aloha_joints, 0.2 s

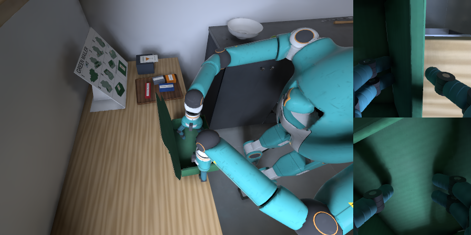R joints 88 35 -61 78 77 -84 -102, 553 -33 821, 2 15 -99, -95 32 3, 47, tips 0 -32 145, 12 32 146, -12 32 147. L joints 87 44 -60 85 76 -93 -35, 547 127 835, 1 2 -100, 3 100 2, 37, tips 0 25 144, 12 -31 146, -12 -28 146. Torso joints 430. Base. Camera 671 352 1508, -8 -60 -80, -99 14 0
[1.510, 0.771, -1.046, 1.481, 1.323, -1.631, -0.614, 0.30, 0.000, 0.025, 0.144, 0.012, -0.031, 0.146, -0.012, -0.028, 0.146, 1.537, 0.614, -1.070, 1.366, 1.348, -1.470, -1.785, 0.37, 0.000, -0.032, 0.145, 0.012, 0.032, 0.146, -0.012, 0.032, 0.147, 0.430, 0.000, 0.000, 0.000]

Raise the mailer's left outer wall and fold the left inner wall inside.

[1.512, 0.772, -1.046, 1.471, 1.323, -1.631, -0.627, 0.24, 0.000, 0.022, 0.144, 0.012, -0.029, 0.146, -0.012, -0.023, 0.146, 1.520, 0.603, -1.080, 1.345, 1.342, -1.450, -1.800, 0.46, 0.000, -0.040, 0.146, 0.012, 0.039, 0.148, -0.012, 0.032, 0.147, 0.429, 0.000, 0.000, 0.000]
